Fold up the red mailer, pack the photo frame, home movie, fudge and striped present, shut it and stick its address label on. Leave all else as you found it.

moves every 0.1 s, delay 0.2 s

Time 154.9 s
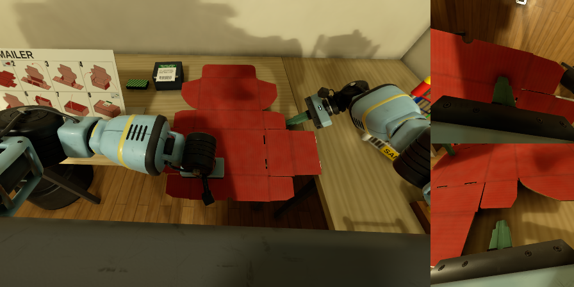C555 R569632358423564504486476596000e599570284 L492636305501599517400500505000e415568299 E502556

R479501501 L500500500
R487500500 L500493500
L501485503500500500540
L507484519502500500540
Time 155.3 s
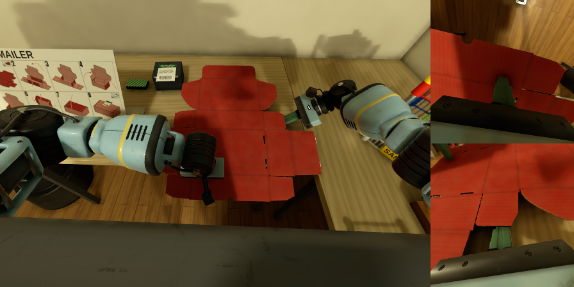C555 R559632358424564503485477596000e599570284 L492635305500599516400500505000e415568299 E502556

L514489535504500500540
L519491546505500500540
L520493550505500500540
L518496545504500499540
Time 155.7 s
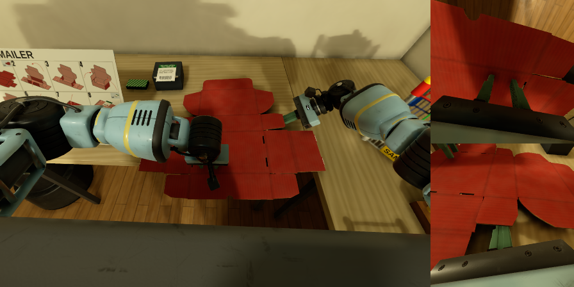C555 R559632358424564504485477596000e599570284 L497630316501598520400499505042e418565301 E502556

L514500535504499499536
L508507520
L503513507501500500500
L500516500
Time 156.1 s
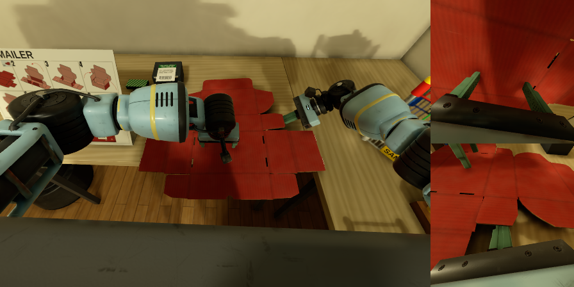C555 R559632358423564504485477596000e599570284 L504629333501597525400500504099e428562303 E502556

L499515500
L499510499
hold
hold
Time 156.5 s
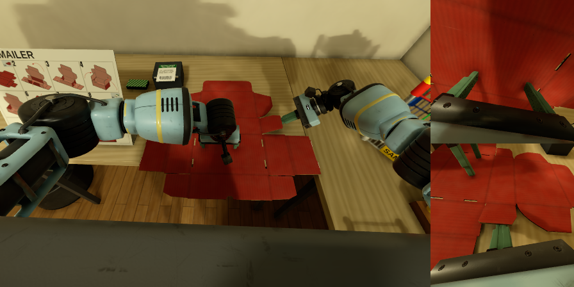C555 R559632359424564504485476596000e599571284 L505633334501596526400500505100e430565303 E502556

hold
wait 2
R499500502
hold
hold
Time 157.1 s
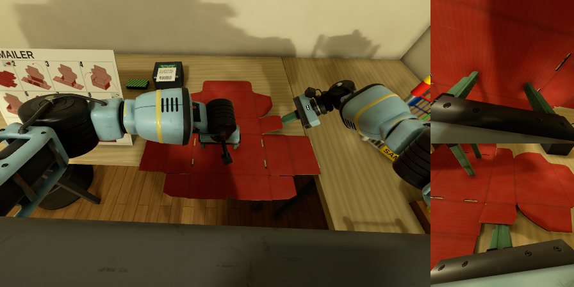C555 R559632358423564504485476596000e599571284 L505633334501596526400500505100e430565303 E502556

R500501502
hold
hold
hold
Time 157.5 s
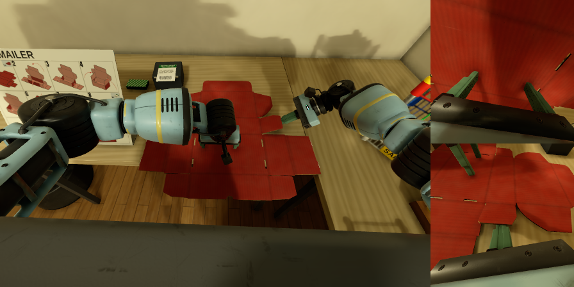C555 R559632359423564504485476596000e598571284 L505633334501596527400500505100e430565303 E502556

R491491498508493500500
R482483495516486500500
R479483497519483498500e513489497 L499511500
R479487502519482494500e502486503
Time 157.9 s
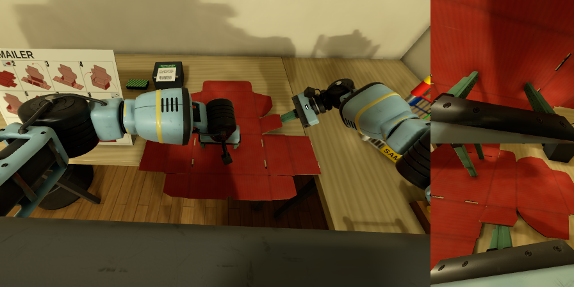C555 R557631358423564503481472594000e600570284 L505633334501596526400500505100e430565303 E502556

R480491504518482489500
R482495505516483485500
R484498505514483484500
R484501505513482483500
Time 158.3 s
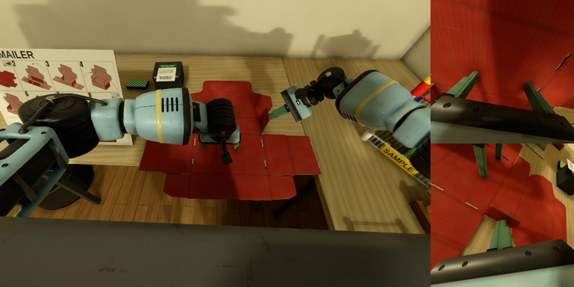C555 R547624358431573502450450571000e603565284 L505633334501596526400500505100e430565303 E502556

R483504504512481483500
R482507502511481482500
R481512500508482482500
R479516499506484483500
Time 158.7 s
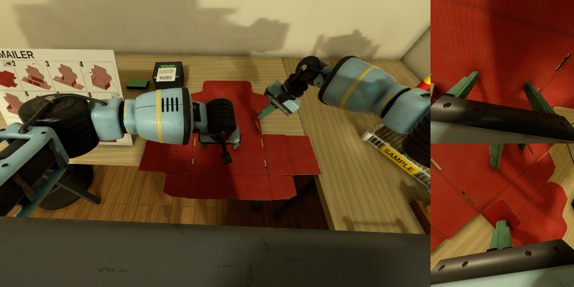C555 R540625360452588502421456543000e596559289 L505633334501596526400500505100e430565303 E502556

R478518500505485485500
R479516501504487487500
R487510501502492492500
R497502501500499498500
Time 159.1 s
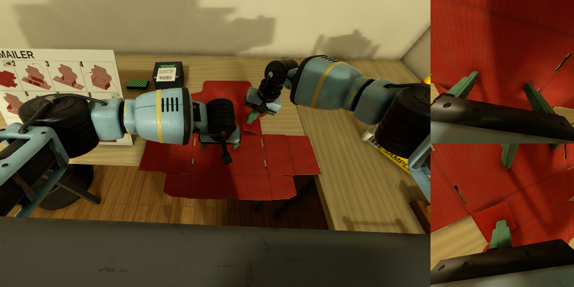C555 R531631359475597501405475517000e584556295 L505633334501596526400500505100e430565303 E502556

R509496500498506506500
R519488501497511512500
R526484503496515515500
R525483503495515515500
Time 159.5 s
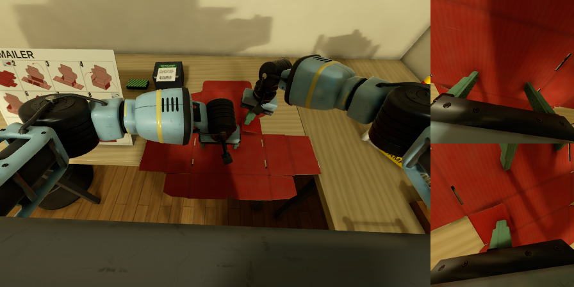C555 R531631359474597501405474519000e582556295 L505633334501596526400500505100e430565303 E502556

R519482502497505506500
R513480499501493494500
R508478498504484486500
R508478497505481481540
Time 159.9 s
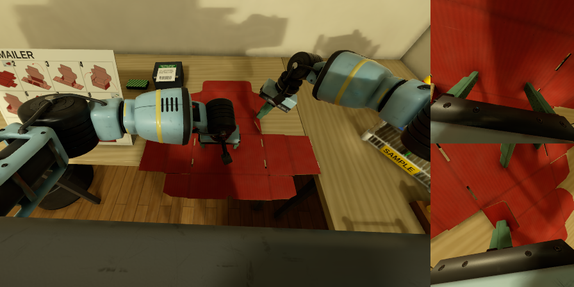C555 R540622359462592501413463532000e594556291 L505633334501596526400500505100e429565303 E502556

R507479497503484477540
R507483498501490476540e478472509
R504502500500495485540
R502522502500498495528
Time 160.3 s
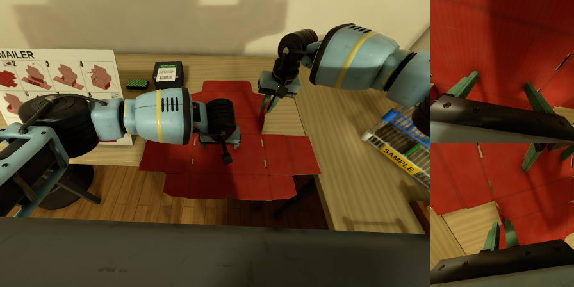C555 R544613358491600500401491507021e591545294 L505633334501596526400500505100e430565303 E502556

R502533501500500499500 L499512499
R499529502
R499518501
R500507501
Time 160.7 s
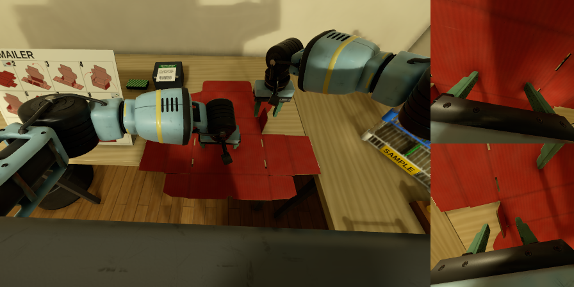C555 R544621357500600500400500504056e586545295 L505633334501596526400500504100e430565303 E502556

hold
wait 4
R501501501
hold
hold
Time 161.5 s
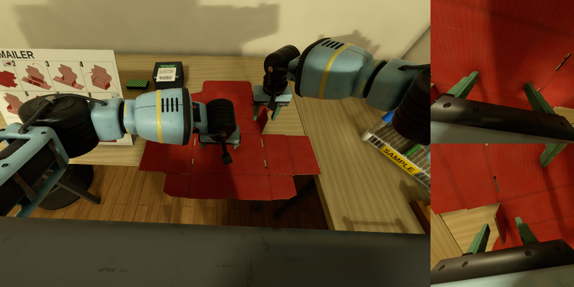C555 R544624358500600500400500505056e585548295 L505633334501596527400500504100e430565303 E502556

hold
R499502502500500500497
R497502502
R497502501499500500497
R497501501
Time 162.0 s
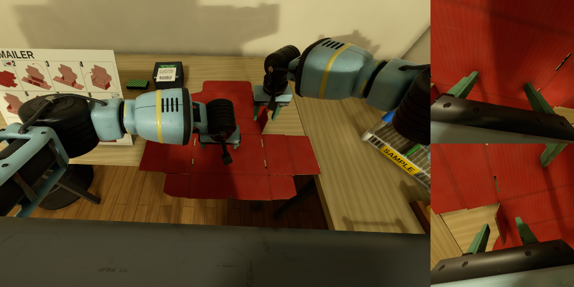C555 R544624358500600500400500505054e585548295 L505633334501596527400500504100e430565303 E502556

R498501501500500500497
hold
R501501502500500500497
hold
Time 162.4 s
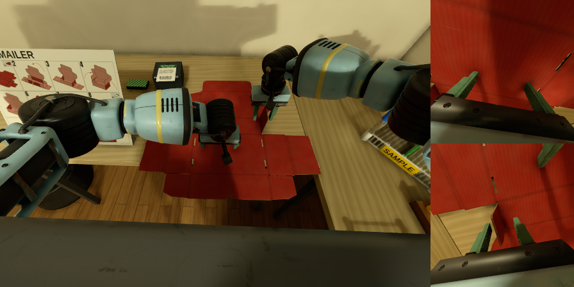C555 R543625358500600500400500505048e584548296 L505633334501596527400500504100e430565303 E502556

R500501501500499500497
hold
R500501501500500500497
hold
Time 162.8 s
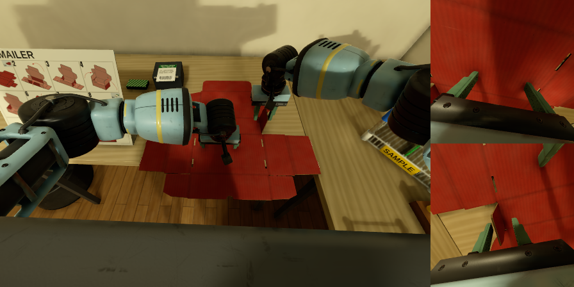C555 R543625358500600500400500504042e584548296 L505633334501596527400500504100e430565303 E502556

R500501501499500500497
hold
R500501501500500500497
hold
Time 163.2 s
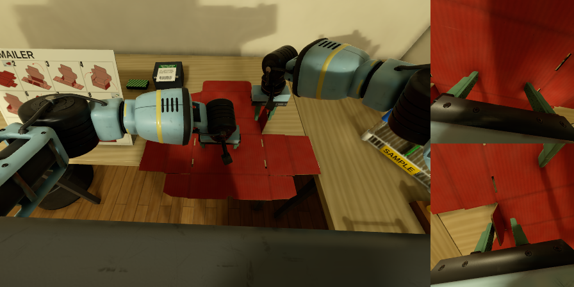C555 R543624358500600500400500504036e584548296 L505633334501596527400500504100e430565303 E502556

R501501501500500500497
hold
R500501501500500500497
hold
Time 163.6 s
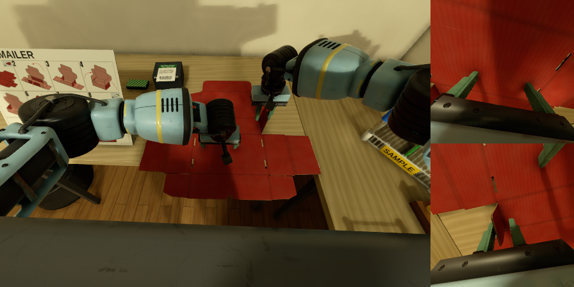C555 R543625358500600500400500504030e584548296 L505633334501596527400500504100e430565303 E502556

R500501501500500500497
hold
R500501502500500500497
hold
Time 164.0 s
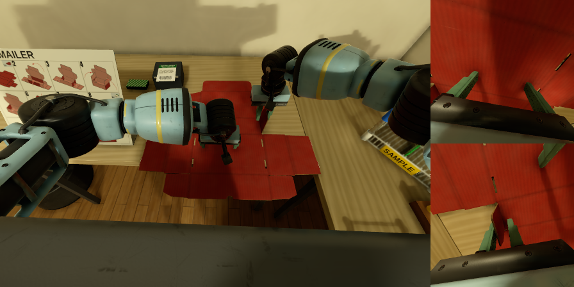C555 R543625358500600500400500504024e584548296 L505633334501596527400500504100e430565303 E502556

R500501501499500500497
hold
R500502501500500500497
hold
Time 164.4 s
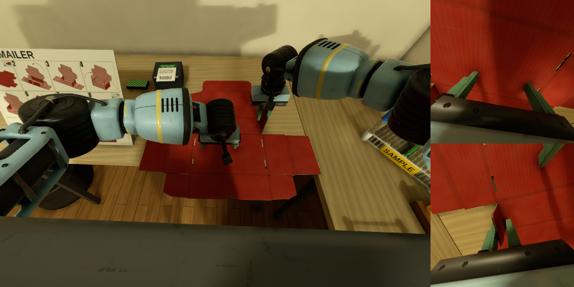C555 R543624358500600500400500504018e584548296 L505633334501596527400500504100e430565303 E502556

R501501501500500500497
hold
R500501501500500500497
R500501501
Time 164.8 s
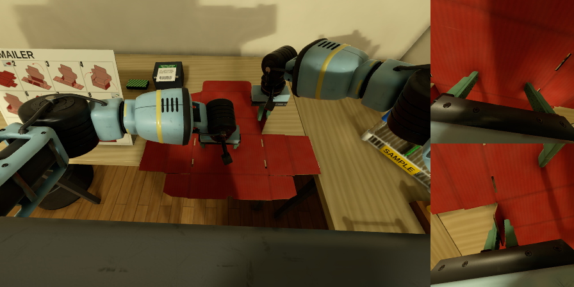C555 R543625358500600500400500504012e584548296 L505633334501596527400500504100e430565303 E502556

R500501501500500500497
hold
hold
R499500500
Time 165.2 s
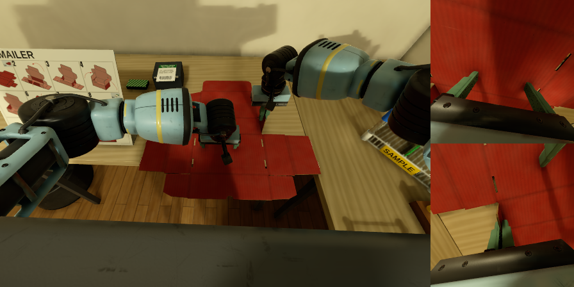C555 R543625358501600500400501504003e584548296 L505633334501596527400500504100e430565303 E502556

R499497495503500501500
R498494489506500501500
R498493484507500500500
R497493482507500500500
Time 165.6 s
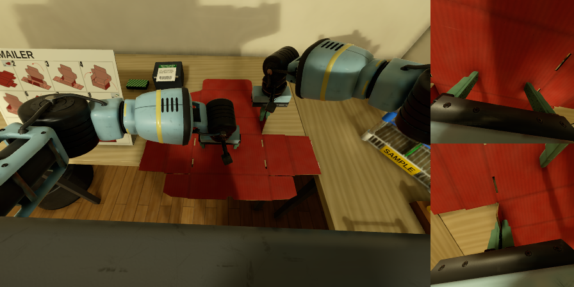C555 R544624356501600504400501504003e586547295 L505633334501596526400500505100e430565303 E502556

R497495482507499501500
R496497481506498501500
R496500480506498501500
R496502480506498501506
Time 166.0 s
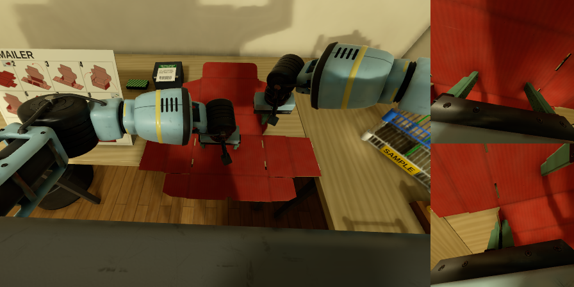C555 R544622350502598518400501506003e596543291 L505633334502597526400500506100e429565303 E502556

R496505480505498501500
R496508480505498501500
R496511481506498501500
R496513482506498501500
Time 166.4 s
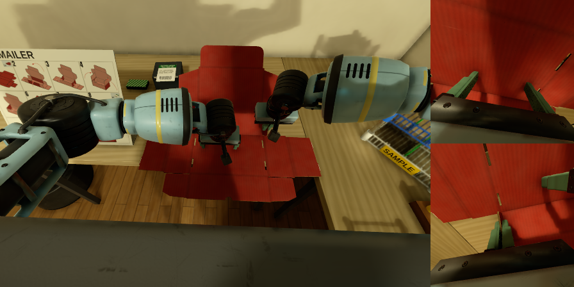C555 R543622343503595530400501506003e602541288 L505633334502597526400500506100e429565303 E502556

R496516483505498501500e505506497
R496518484504498501500
R496520488503498501500
R496521491501498501500
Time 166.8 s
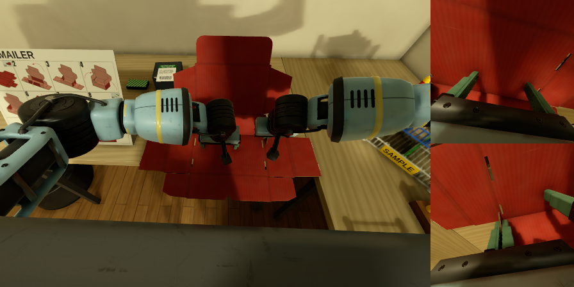C555 R543625337503591542400501506003e605542287 L505633334502596526400500506100e429565303 E502556

R497520496
R497520499496498501500 L498512501
R497519502
R498518503
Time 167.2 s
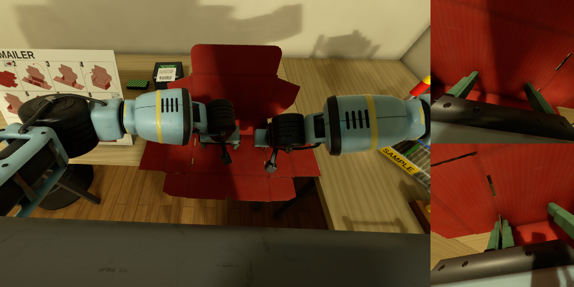C555 R543631334503589545400501506004e606546286 L505633334502596527400500506100e430565304 E502556

R498514503
hold
hold
R499511502499498500490 L497498498498500500460
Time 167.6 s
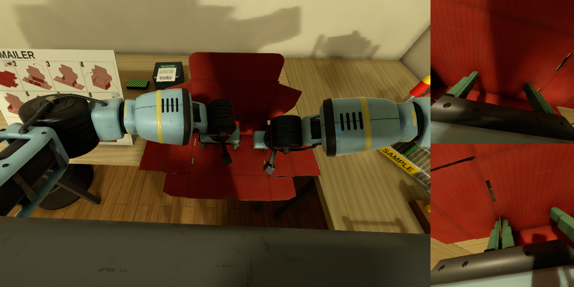C555 R543634334503590543400500506003e605548287 L505633335502596527400500505099e430565304 E502556

L493486493497501500460
R499511502 L477483484497501500460
L460491473496500500460
L450499467495499500460
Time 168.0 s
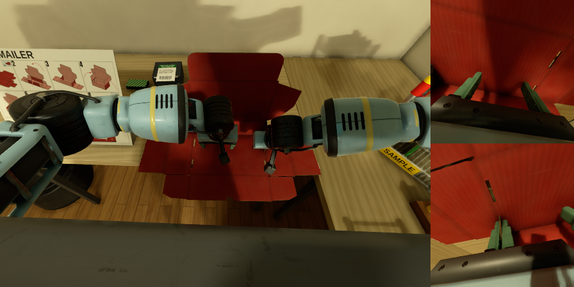C555 R542633334502590543400500505003e605548286 L502629331502597524400500507078e427563303 E502556

L447500466495500500460
L447500466495500501460
L448500466494500501472
L448500466494500500500
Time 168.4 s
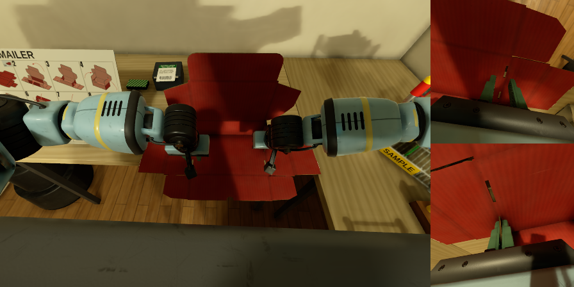C555 R542633334502590543400500505002e605548286 L480627318502598519400500507021e406561299 E502556

L450501468495500500500
L465509477
L483517489498500501500
L494523497
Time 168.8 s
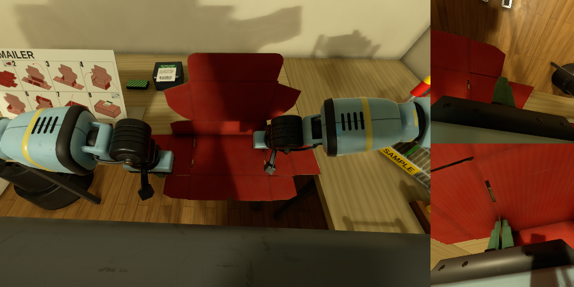C555 R542633334502590543400500505002e606548286 L458627304501599512400501506000e384559287 E502556

L498523501e502507500
L499515501
hold
hold
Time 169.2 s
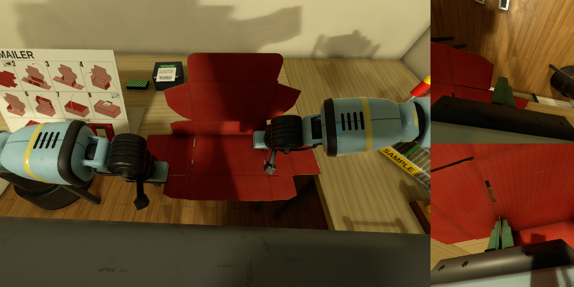C555 R542633334502590543400500505002e605548286 L455636302501599511400500506000e381562284 E502556

hold
hold
hold
L500502503
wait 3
